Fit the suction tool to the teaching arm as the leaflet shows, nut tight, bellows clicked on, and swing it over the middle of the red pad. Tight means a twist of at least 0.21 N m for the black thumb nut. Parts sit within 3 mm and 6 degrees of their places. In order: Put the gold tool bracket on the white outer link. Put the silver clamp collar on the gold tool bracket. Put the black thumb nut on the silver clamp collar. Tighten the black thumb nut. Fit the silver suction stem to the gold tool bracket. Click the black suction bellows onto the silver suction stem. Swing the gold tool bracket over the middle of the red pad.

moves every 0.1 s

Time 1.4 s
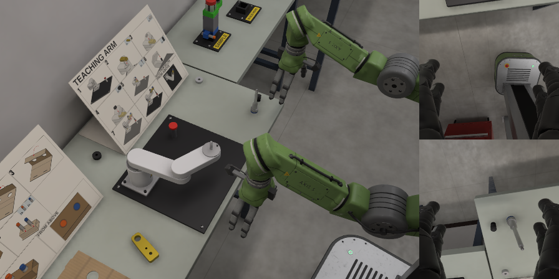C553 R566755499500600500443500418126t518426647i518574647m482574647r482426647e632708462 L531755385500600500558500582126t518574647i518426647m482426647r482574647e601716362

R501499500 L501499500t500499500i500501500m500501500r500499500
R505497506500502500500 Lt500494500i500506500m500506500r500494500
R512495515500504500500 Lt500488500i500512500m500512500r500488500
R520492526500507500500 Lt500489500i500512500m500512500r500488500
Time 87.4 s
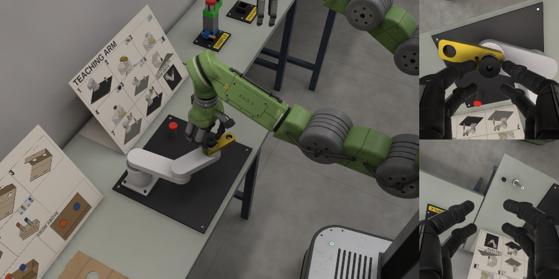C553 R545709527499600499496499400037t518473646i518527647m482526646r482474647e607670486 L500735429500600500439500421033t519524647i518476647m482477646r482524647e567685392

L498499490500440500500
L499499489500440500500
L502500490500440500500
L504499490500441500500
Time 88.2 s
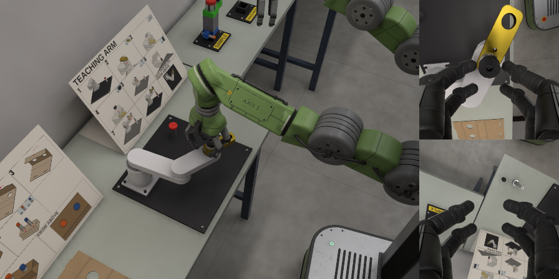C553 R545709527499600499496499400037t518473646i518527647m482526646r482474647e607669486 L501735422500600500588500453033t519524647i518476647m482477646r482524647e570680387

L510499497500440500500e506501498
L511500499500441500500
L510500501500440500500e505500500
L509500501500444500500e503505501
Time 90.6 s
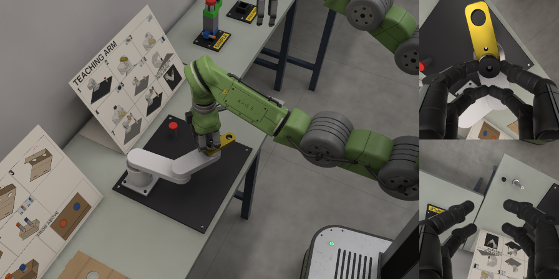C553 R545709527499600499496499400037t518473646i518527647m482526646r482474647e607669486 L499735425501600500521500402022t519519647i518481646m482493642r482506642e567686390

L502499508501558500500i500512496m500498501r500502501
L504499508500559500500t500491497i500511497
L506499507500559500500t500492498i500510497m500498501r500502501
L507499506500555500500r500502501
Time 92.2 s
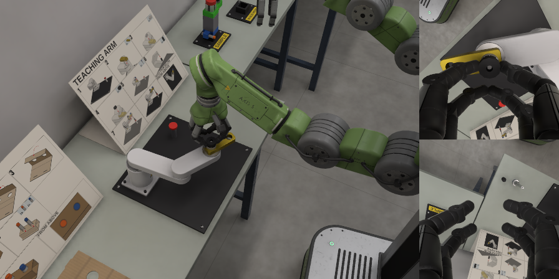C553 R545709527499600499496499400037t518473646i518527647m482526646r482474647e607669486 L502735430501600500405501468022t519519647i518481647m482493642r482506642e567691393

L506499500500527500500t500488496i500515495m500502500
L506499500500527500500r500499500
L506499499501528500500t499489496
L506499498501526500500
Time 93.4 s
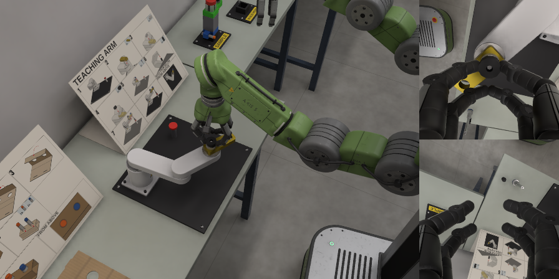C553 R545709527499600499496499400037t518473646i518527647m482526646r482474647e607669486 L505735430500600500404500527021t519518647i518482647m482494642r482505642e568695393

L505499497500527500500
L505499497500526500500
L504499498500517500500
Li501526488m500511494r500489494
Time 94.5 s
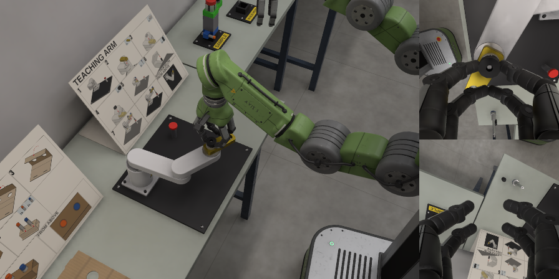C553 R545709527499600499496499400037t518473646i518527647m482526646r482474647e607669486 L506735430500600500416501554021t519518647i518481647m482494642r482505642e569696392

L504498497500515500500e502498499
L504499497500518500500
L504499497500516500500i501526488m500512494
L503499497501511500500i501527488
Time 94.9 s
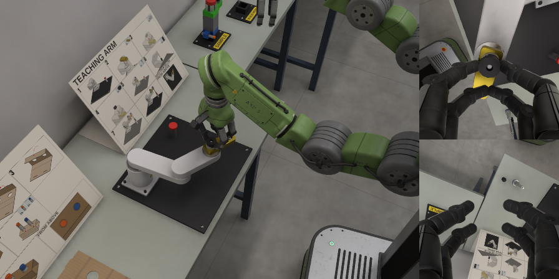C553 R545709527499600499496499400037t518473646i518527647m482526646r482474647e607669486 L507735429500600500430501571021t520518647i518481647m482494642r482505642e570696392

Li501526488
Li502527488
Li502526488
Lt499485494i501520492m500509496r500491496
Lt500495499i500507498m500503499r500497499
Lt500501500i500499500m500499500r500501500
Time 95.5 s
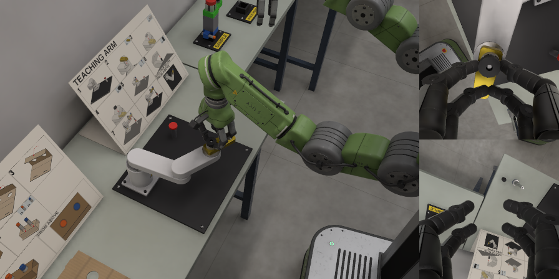C553 R545709527499600499496499400037t518473646i518527647m482526646r482474647e607669486 L507735429501600500431500572023t520519647i518480647m482493642r482505642e570696392

Lt500501500i500499500m500499500r500501500
Lt499502500i500499500m500498500r500502500
Lt499502500i500498500m500498500r500502500
Lt499505500i500495500m500492501r500508501
Lt499505499i500494499m500488502r500513502
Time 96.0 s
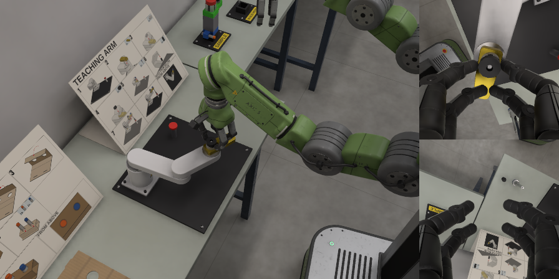C553 R545709527499600499496499400037t518473646i518527647m482526646r482474647e607669486 L507735429501600500431500573030t519523647i518477647m482490643r482509643e570696392

Lt499503499i500497499m500488503r500514503
Lt499500500m500491503r500510503
Lt500499500i500501500m500494502r500506502
Lr500504501
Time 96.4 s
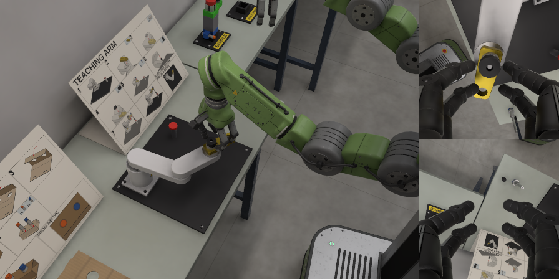C553 R545709527499600499496499400037t518473646i518527647m482526646r482474647e607669486 L507735429501600500432500573035t518525647i518474646m482477646r482523646e570697392

hold
hold
R502510493505491500500t500495500i500505500m500506500r500495500 L501485497499499501500m500499500
R503522486511481499500 L498472493499498501500
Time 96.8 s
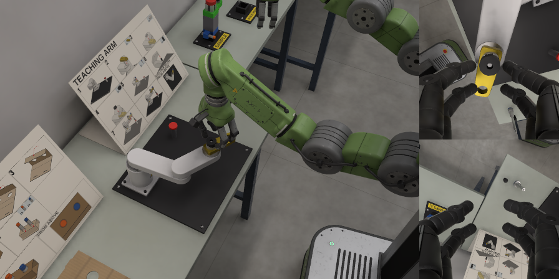C553 R545712526499600504504504400042t518471646i518529647m482528646r482472647e607671485 L506731429500600499431500572034t519525646i518475646m482475646r482525646e570695392

R504534478517471496500 L489471475500492501500
R504539474521465494500 L481480456500486500500
R503542471523462491500r500499500 L479491444500483500500
R503541472524461490500 L479498439500483500500
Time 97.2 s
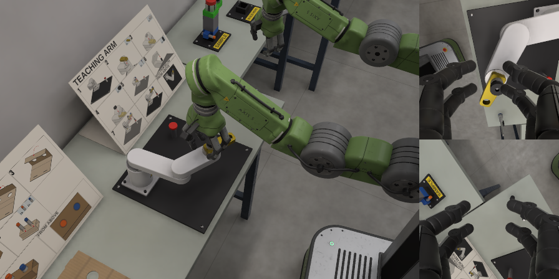C553 R546728517499594533553529420047t518468646i518532647m482532646r482469647e615687470 L499725411500600499418500557034t519525646i518475646m482475646r482525646e566689385

R503537474525462490500 L481502439500485500500
R503534475525463490500 L483502440500486500500
R503530475526464489500 L487502440500488500500
R504527474527465489500 L489501440500489501500
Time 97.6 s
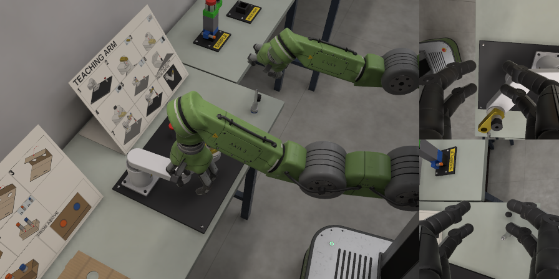C553 R546741507486577562589538473047t518468646i518532647m482532646r482469647e629700458 L492726385500600500409500541034t519525646i518475646m482475646r482525646e563690373

R504524473528466488500 L491501439499490501500
R504522472529467488500 L494502442499492500500
R504526471530469489500 L496501453499494500500
R504532472531472489500 L498501466500496500500
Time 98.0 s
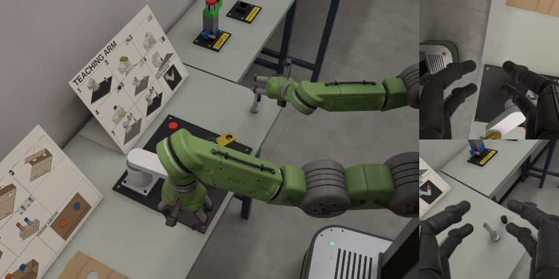C553 R547751495464551578593520530047t518468646i518532647m482532646r482469647e645708453 L489727363500600500405500530034t519525646i518475646m482475646r482525646e561690362

R505545475529477491500 L499499483500497501500
R505554480523482494500 L500498495499499501500
R502549491514488496500
R499536501506494498500
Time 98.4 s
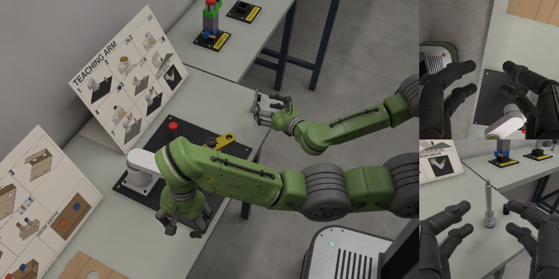C553 R547770488449531580584500554047t518468646i518532647m482532646r482469647e648716452 L488727360500600500404500529034t519525646i518475646m482475646r482525646e561691360

R498518505
hold
R501500500
hold
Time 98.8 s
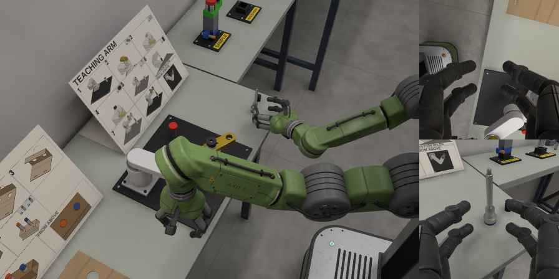C553 R547773489449531580584500554047t518468646i518532647m482532646r482469647e647718452 L488727360500600499404500529034t519525646i518475646m482475646r482525646e561691360

L502499501
hold
R501499501 L501499502
R502498502 L501499503
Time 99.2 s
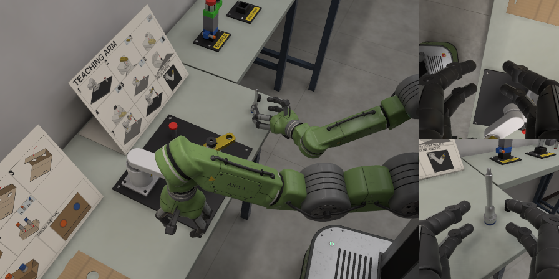C553 R547773489449531580584500554047t518468646i518532647m482532646r482469647e647718452 L488727360500600499404500529034t519525646i518475646m482475646r482525646e561691360

hold
hold
hold
R497504507501500501500
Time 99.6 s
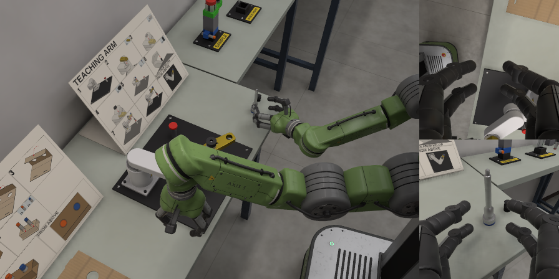C553 R547773489448531580584500554047t518468646i518532647m482532646r482469647e647718452 L488727361500600499404500529034t519525646i518475646m482475646r482525646e561691360

R492510514
R490512517
R490511516
R492509514
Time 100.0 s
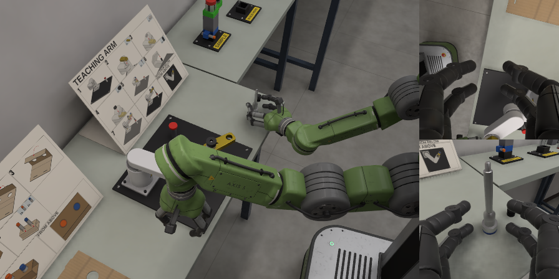C553 R542778496449530580584500554047t518468646i518532647m482532646r482469647e642719452 L488727361500600499404500529034t519525646i518475646m482475646r482525646e561691360

R495507512
R498504507
hold
hold
hold
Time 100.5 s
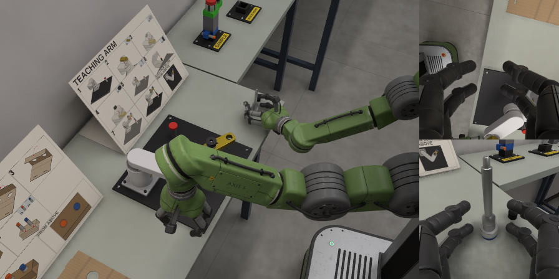C553 R541779499448530580584500554047t518468646i518532647m482532646r482469647e639720453 L488727361500600499404500529034t519525646i518475646m482475646r482525646e561691360

hold
hold
Rt500478500i500519500m500490501r500510501
Rt500484502m500486498r500515498
Rt500487502i500517501m500485498r500515498
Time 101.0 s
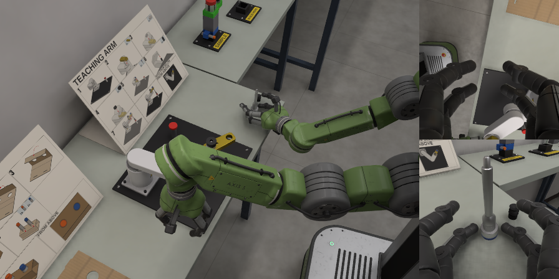C553 R541779499448530580584500554079t518452648i518547647m482522646r482479646e639720453 L488727361500600499404500529034t519525646i518475646m482475646r482525646e561691360

Rt500494501i500510500m500485496r500516496
Rt500492501i500507501m500486497r500514496
Rt500492501i500507501m500486496r500516495
Rt500492501i500506501r500515495
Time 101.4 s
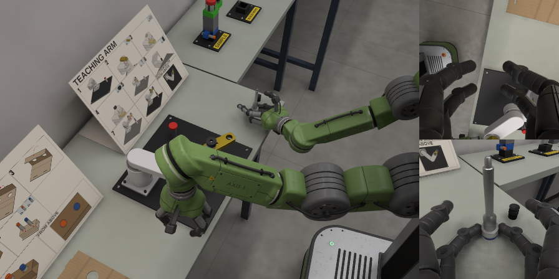C553 R541779499448530580584500554098t518443649i518557648m482519646r482482646e639720453 L488727361500600499404500529034t519525646i518475646m482475646r482525646e561691360

Rt500492500i500507500m500485495
Rt500491499i500507500r500514495
Rt500490498i500507499
Rt500491498i500507499
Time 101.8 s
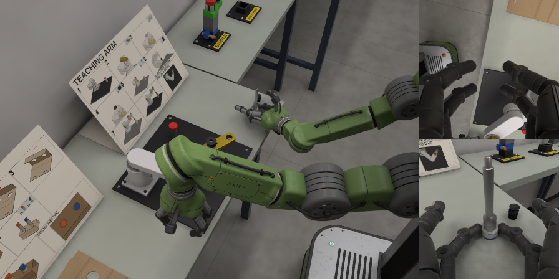C553 R541779499448530580584500554118t518431648i518565648m482519646r482482646e639720453 L488727361500600499404500529034t519525646i518475646m482475646r482525646e561691360

hold
R502497500
R504486496
R506475492
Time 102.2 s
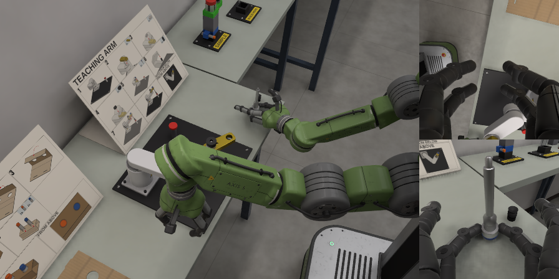C553 R542776497448530580584500554125t518428647i518569648m482519646r482482646e641719453 L488727361500600499404500529034t519525646i518475646m482475646r482525646e561691360

R508471488
R510474487500501500500
R507484492
R503494498
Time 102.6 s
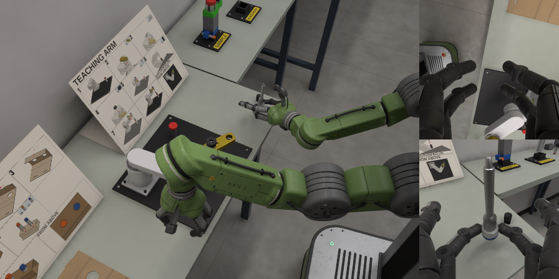C553 R545767493449531580584500554125t518428647i518569648m482519646r482482646e647717453 L488727361500600499404500529034t519525646i518475646m482475646r482525646e561691360

hold
hold
R500493498507495494500
R501486495514489487500
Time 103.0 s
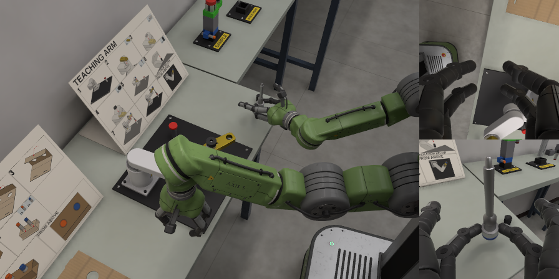C553 R544766493447529580581491557125t518428647i518569648m482519646r482482646e647716453 L488727361500600499404500529034t519525646i518475646m482475646r482525646e561691360

R501480493522484481500
R500476491528481477500
R498474489532480475500
R496473487533481475500
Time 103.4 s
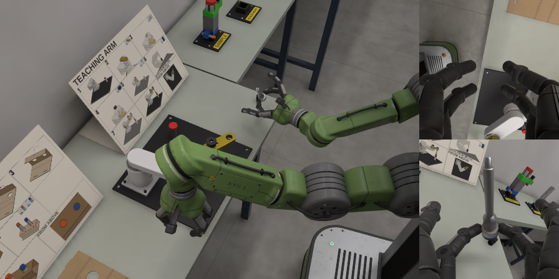C553 R543756488434517573553443562125t518428647i518569648m482519646r482482646e654714454 L488727361500600499404500529034t519525646i518475646m482475646r482525646e561691360

R495473485535482476500
R494473483537483478500
R492473480538484479500
R490472478539485481500
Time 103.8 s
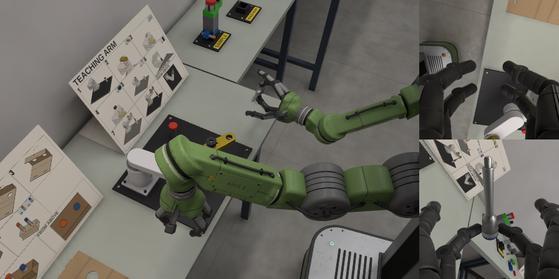C553 R539744480421505561516406529125t518428647i518569648m482519646r482482646e658710454 L488727361500600499404500529034t519525646i518475646m482475646r482525646e561691360

R488471475540487482500
R486472473541488484500
R484472470542489486500
R483473469543490488500
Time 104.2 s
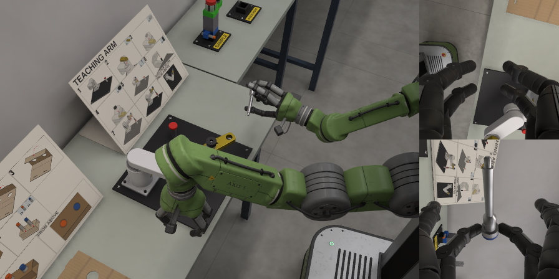C553 R532732468411492545494405470125t518428647i518569648m482519646r482482646e658707454 L488727361500600499404500529034t519525646i518475646m482475646r482525646e561691360

R482472466544491490500
R481472464544492491500
R480472462544494493500
R480474460545495495500
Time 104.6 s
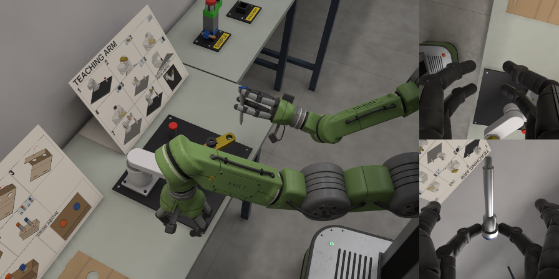C553 R524720452406479526490444418125t518428647i518569648m482519646r482482646e654706453 L488727361500600499404500529034t519525646i518475646m482475646r482525646e561691360

R480479458545496498500
R481486458543497500500
R486499466533498501500
R493509478521498501500
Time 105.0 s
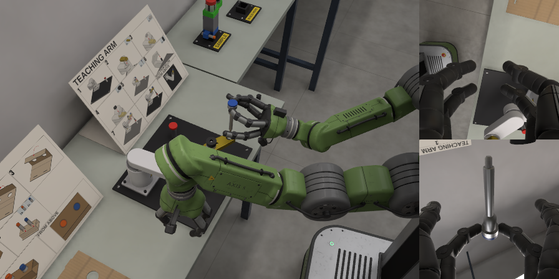C553 R516717435405470509492495400125t518428647i518569648m482519646r482482646e646707451 L488727361500600499404500529034t519525646i518475646m482475646r482525646e561691360

R498509490510498501500
hold
R502499501500500500500
hold
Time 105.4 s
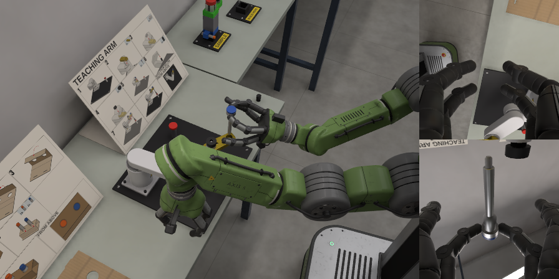C553 R516718434405469506493501400125t518428647i518569648m482519646r482482646e644708450 L488727361500600499404500529034t519525646i518475646m482475646r482525646e561691360

hold
R501506502
R501513502
R501521502
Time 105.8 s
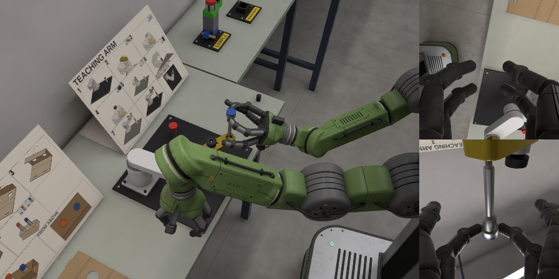C553 R516722434405469506493500400125t518428647i518569648m482519646r482482646e643709450 L488727361500600499404500529034t519525646i518475646m482475646r482525646e561691360

R501527501
R502530501
R502530500
R501527500
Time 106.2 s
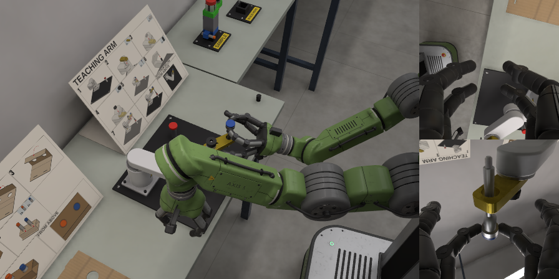C553 R516735434405469506493500400125t518428647i518569648m482519646r482482646e639714449 L488727361500600499404500529034t519525646i518475646m482475646r482525646e561691360

R501522500
R501517500
R502514500
R502511501
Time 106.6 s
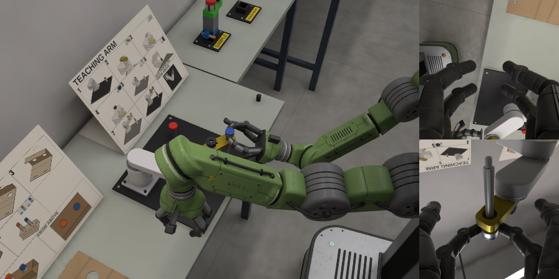C553 R516742434405469506493500400125t518428647i518569648m482519646r482482646e636716448 L488727361500600499404500529034t519525646i518475646m482475646r482525646e561691360

R502510501
R501506501
L502499501
hold
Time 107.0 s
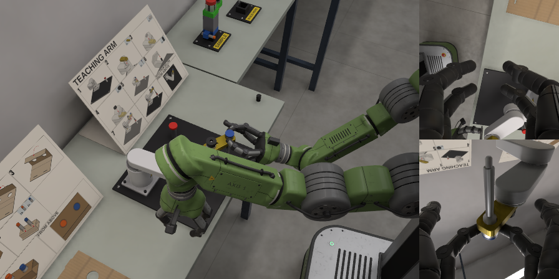C553 R516744434405468506493500400125t518428647i518569648m482519646r482482646e634717448 L488727361500600499404500529034t519525646i518475646m482475646r482525646e561691360

hold
Rt500503500i500500499m500501500r500498501
Rt500517500i500494499
Rt500521499i500490499
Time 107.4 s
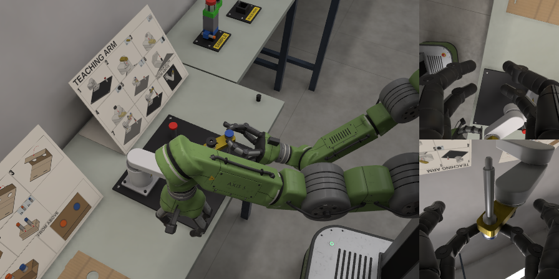C553 R516744434405469506493500400111t518438648i518565647m482521647r482480647e634717448 L488727361500600499404500529034t519525646i518475646m482475646r482525646e561691360

Rt500520499i500489499
Rt500516499i500489500r500501500
Rt500514500i500488500
Rt500505500i500488500
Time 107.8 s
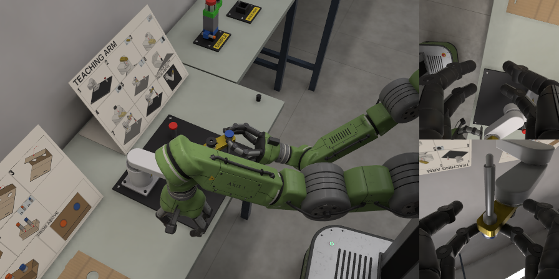C553 R516744434405469506493500400075t518460647i518551647m482521647r482480647e634717448 L488727361500600499404500529034t519525646i518475646m482475646r482525646e561691360

Rt500504500i500488500
Rt500501500i500494500r500502499
Rt500502500i500492500m500520500r500479499
Rm500523499r500475498
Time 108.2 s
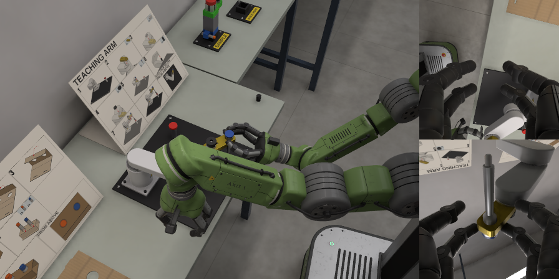C553 R516745434405469506493500400063t518461647i518541647m482529647r482472647e634717448 L488727361500600499404500529034t519525646i518475646m482475646r482525646e561691360

Rt500501500m500523499
Rm500507500r500494500
Rm500498500r500502501
Rm500494500r500505501
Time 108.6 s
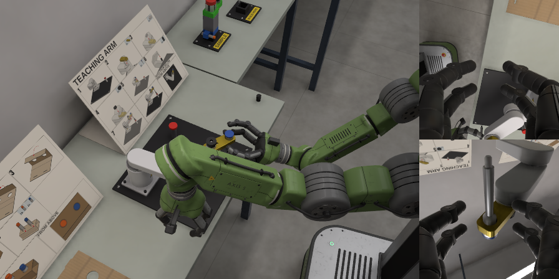C553 R516745434405469506493500400060t518462647i518538647m482541646r482460646e634717448 L488727361500600499404500529034t519525646i518475646m482475646r482525646e561691360

Ri500499500
hold
R503499500t500503500i500497500m500498500r500502500 Lt500498500i500502500m500502500r500498500
R514499500t500508500i500492500m500493500r500508500e508497502 Lt500495500i500504500m500505500r500496500e499501500
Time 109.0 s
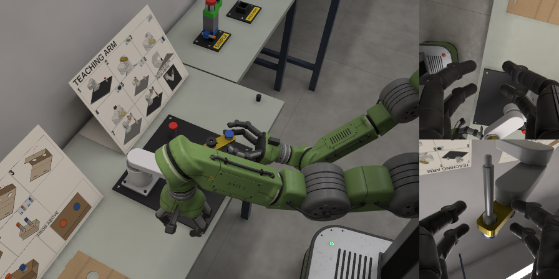C553 R517744434405469506493500400057t518464647i518537647m482537646r482463647e635717448 L488727361500600499404500529032t519524646i518476646m482476646r482524646e561691360

R526498499t500508500m500492500 Lr500496500
R534498499499500500500t500509498i500487498m500486498r500514498 Lt500495500i500504500m500504500r500496500
R537499503495500500500t500502500i500498500m500499500r500502500 Lt500495500i500504500m500505500r500496500
R534502516482500501500t500503500i500497500m500497500r500503500 Lt500495500i500504500r500496500
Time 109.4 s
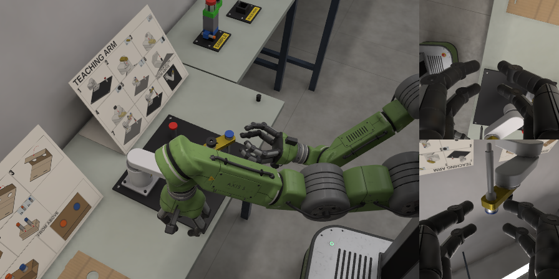C553 R530744435405471508493495400039t518472646i518527646m482528646r482473646e646716450 L488727361500600499404500529021t519517646i518481646m482482646r482519646e561691360

R528505530469500501500t500510498i500487497m500487497r500513497 Lt500495500i500504500m500504500r500496500
R523508538460501503500t500501500i500499500m500499500r500501500 Lt500495500i500504500m500505500r500496500
R521509540457502504500t500506499i500491498m500492499r500509498 Lt500495500i500504500r500496500
R520510540457503506500t500496502i500506502m500505502r500494502 Lt500495500i500504500m500505500r500496500
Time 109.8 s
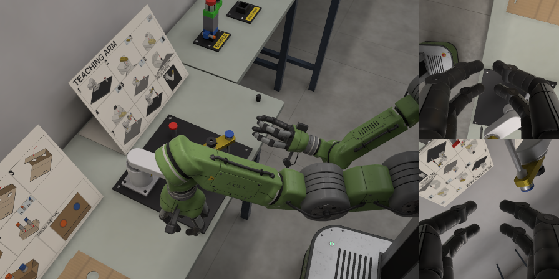C553 R539748451406477525493441419027t518478645i518521645m482522645r482479645e655715454 L488727361500600499404500529010t519511646i518485646m482487646r482515646e561691360

R520509538457503508500t500497501 Lt500495500i500504500m500505500r500496500
R519509537457504510500 Lt500495500i500504500m500505500r500496500
R518510535458505511500 Lt500495500i500504500m500505500r500496500
R517510533459507513500 Li500504500m500505500r500496500
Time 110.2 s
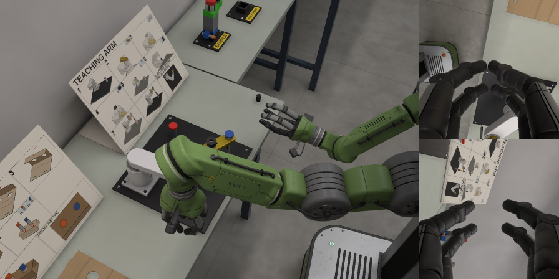C553 R547753466411485542501405469036t518474647i518526647m482526646r482474647e661715455 L488727361500600499404500529000t519505647i518490646m482492647r482510646e561691360

R515510532459507514500m500501500 Li500504500m500505500r500495500
R512511530460508516500 Li500505500m500503500r500495500
R510510528462509518500 Li500505500r500495500
R508510526462510520500 Lt500496498i500506497m500506497r500494497
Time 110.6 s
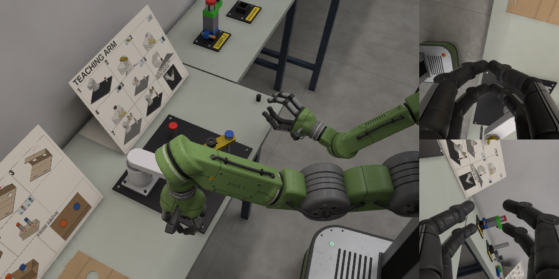C553 R552757479419494558524406524036t518474647i518526647m482526646r482474647e663715456 L488727361500600499404500529000t519505647i518492647m482494647r482507647e561691360

R506510526463511521500e492501497 Lt500495498m500507497
R505511524465512523500 Li500505497r500495497
R503510523466513524500
R502510522467513525500
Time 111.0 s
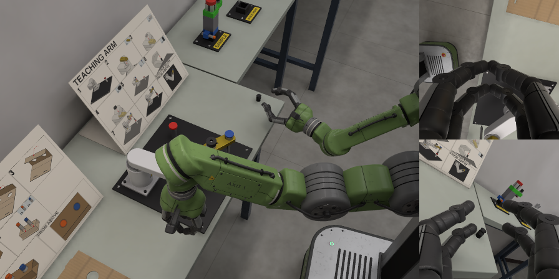C553 R553762490431503572558442557036t518473647i518526647m482526646r482474647e660717455 L488727361500600499404500529000t519504647i518492646m482495647r482507646e561691360

R501510521468514527500
R501511521470515527500 Lt500497498i500505498
R500513520473514526500 Lr500495498
R498517517482510518500
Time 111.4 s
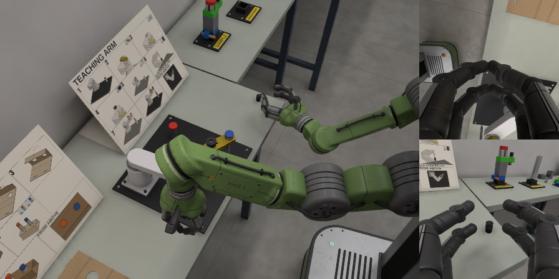C553 R553768499444511582582494557036t518473647i518526647m482526646r482474647e654719454 L488727361500600499404500529000t519504646i518492646m482495647r482507646e561691360

R497520513491506509500
R497513507
R500505502499501501500 Lt500497499m500505498r500496498
R501500500 Li500504498
